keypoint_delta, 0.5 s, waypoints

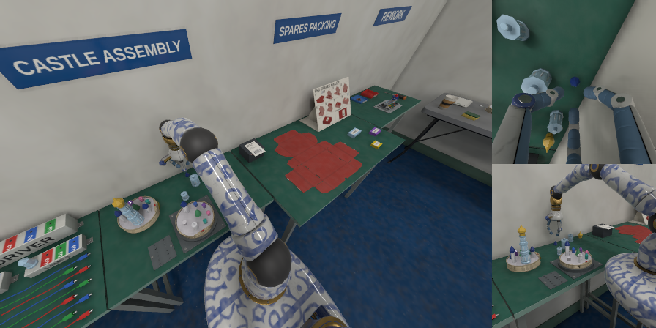R -331 647 584, -6 100 7, -45 -9 89, 35, tips 0 -26 147, 22 13 147, -22 13 146. Base. Camera 739, 0 73 68, 100 0 0

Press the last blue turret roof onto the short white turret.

R499512503494500505502500499t500500500i500500500m500500500 B501500500
